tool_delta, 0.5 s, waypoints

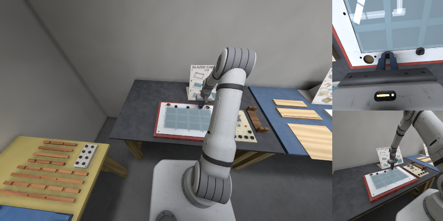R 282 682 597, 0 100 -1, -100 0 9, 12. Base. Camera 738, 0 78 63, 100 0 0

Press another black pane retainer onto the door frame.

R499500513500500500488 B500500500
